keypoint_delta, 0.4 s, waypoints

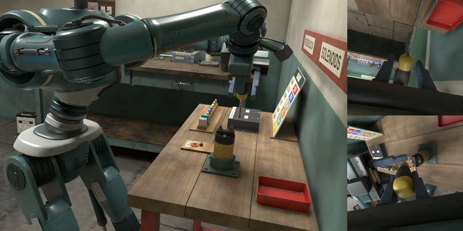R 169 150 783, 17 75 64, -19 67 -72, 29. L 181 181 809, -18 71 -68, 97 1 -25, 43. Base. Camera 428, 2 30 96, 100 -6 0

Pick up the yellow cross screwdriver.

R499501499496517481507479524 L501496502510502499488502506 B500500500
